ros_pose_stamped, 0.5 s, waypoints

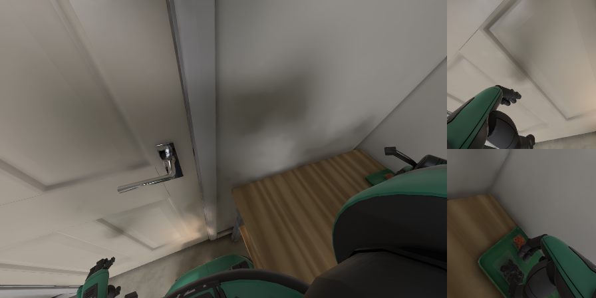R 157 -779 815, -8 -1 -100, 24 -97 -1, 49, tips 15 15 124, 24 79 125, 6 79 126, -10 40 66, -21 39 60. L 254 292 646, 17 5 -98, -95 -26 -18, 77, tips 15 -13 124, 21 -106 124, 4 -106 126, -13 -107 121, -21 -38 54. Base. Head -20 42. Camera 117 -29 1329, 63 -25 -74, -34 -94 3
right_pose: {position: {x: 0.1574, y: -0.7792, z: 0.8155}, orientation: {x: 0.992, y: 0.120, z: -0.042, w: 0.002}}
right_gripper: {position: 0.0486}
right_thumb: {thumb_x: 0.0146, thumb_y: 0.0150, thumb_z: 0.1241}
right_index: {index_x: 0.0236, index_y: 0.0785, index_z: 0.1254}
right_middle: {middle_x: 0.0062, middle_y: 0.0787, middle_z: 0.1255}
right_ring: {ring_x: -0.0098, ring_y: 0.0401, ring_z: 0.0661}
right_little: {little_x: -0.0213, little_y: 0.0393, little_z: 0.0600}
left_pose: {position: {x: 0.2541, y: 0.2923, z: 0.6459}, orientation: {x: -0.790, y: 0.606, z: -0.054, w: 0.072}}
left_gripper: {position: 0.0773}
left_thumb: {thumb_x: 0.0150, thumb_y: -0.0135, thumb_z: 0.1245}
left_index: {index_x: 0.0212, index_y: -0.1060, index_z: 0.1241}
left_middle: {middle_x: 0.0037, middle_y: -0.1056, middle_z: 0.1255}
left_ring: {ring_x: -0.0125, ring_y: -0.1067, ring_z: 0.1215}
left_little: {little_x: -0.0206, little_y: -0.0379, little_z: 0.0542}
base: {forward: 0.0000, left: 0.0000, turn_left: 0.000}
head: {pan: -0.352, tilt: 0.742}

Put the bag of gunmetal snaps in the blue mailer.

right_pose: {position: {x: 0.1571, y: -0.7791, z: 0.7990}, orientation: {x: 0.992, y: 0.117, z: -0.041, w: 0.002}}
right_gripper: {position: 0.0466}
right_thumb: {thumb_x: 0.0147, thumb_y: 0.0174, thumb_z: 0.1241}
right_index: {index_x: 0.0235, index_y: 0.0761, index_z: 0.1254}
right_middle: {middle_x: 0.0062, middle_y: 0.0762, middle_z: 0.1255}
right_little: {little_x: -0.0211, little_y: 0.0393, little_z: 0.0601}
left_pose: {position: {x: 0.2541, y: 0.2925, z: 0.6458}, orientation: {x: -0.791, y: 0.606, z: -0.054, w: 0.072}}
left_gripper: {position: 0.0775}
left_thumb: {thumb_x: 0.0150, thumb_y: -0.0143, thumb_z: 0.1245}
left_index: {index_x: 0.0205, index_y: -0.1060, index_z: 0.1244}
left_middle: {middle_x: 0.0030, middle_y: -0.1055, middle_z: 0.1252}
left_ring: {ring_x: -0.0124, ring_y: -0.1063, ring_z: 0.1221}
left_little: {little_x: -0.0205, little_y: -0.0379, little_z: 0.0542}
base: {forward: 0.0000, left: 0.0001, turn_left: 0.000}
